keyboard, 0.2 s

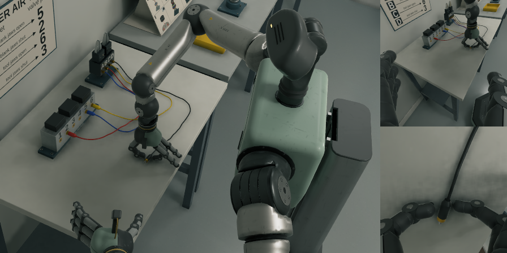R 20 1333 1158, 9 99 -6, 98 -10 -17, 23, tips 0 -20 126, 23 103 129, 0 20 131, -23 102 129. L -70 1012 688, -19 37 91, 97 18 14, 126, tips 0 76 145, 23 -74 147, 0 -74 147, -23 -74 147. Base. Camera 1333, 9 70 70, 99 -12 0

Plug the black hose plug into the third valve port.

R> d1 thumb 0 1 1 middle 0 -2 0
